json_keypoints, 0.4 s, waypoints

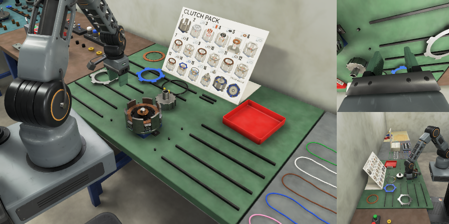R 417 256 90, 0 0 -100, -13 99 0, 52. Base. Camera -63 -631 703, 50 60 -62, 76 -64 -1
{"arm": {"points": [417.0, 256.5, 209.8, 421.5, 220.6, 89.8, 412.2, 292.3, 89.8]}, "base": [0.0, 0.0, 0.000]}

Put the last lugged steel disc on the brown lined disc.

{"arm": {"points": [439.9, 394.0, 181.4, 444.5, 358.8, 61.2, 435.2, 430.6, 61.6]}}
